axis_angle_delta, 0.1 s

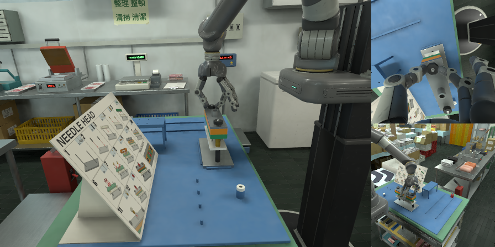R 439 -37 189, 0 0 -100, -94 33 0, 24, tips 0 -26 175, 30 95 176, 0 22 178, -30 95 176. Base. Camera 541 902 458, 1 -94 -35, -100 0 -3

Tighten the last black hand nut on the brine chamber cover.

position: 0.0 0.0 0.1; rotation: 0.00 0.00 -1.00 6.0; gripper: 0.9; thumb: 0.0 1.6 -0.5; index: 0.0 0.0 0.0; middle: 0.0 -2.5 -1.0; ring: 0.0 0.1 0.0
base: 0.0 0.0 0.0
